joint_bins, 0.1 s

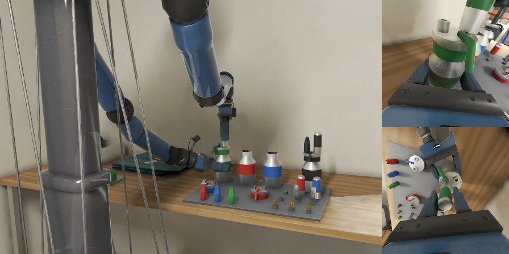R joints -17 41 59 0 -100 75, 641 -45 1042, -1 0 -100, 85 52 0, 38. L joints -11 26 30 111 -38 53, 649 -29 916, 65 -71 -26, -74 -68 1, 71. Torso joints 830. Base. Camera -775 -730 1338, 85 51 -16, 51 -86 -3

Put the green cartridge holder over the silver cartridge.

128 127 129 128 127 86 103 128 128 128 128 128 128 163 128 128 128 128
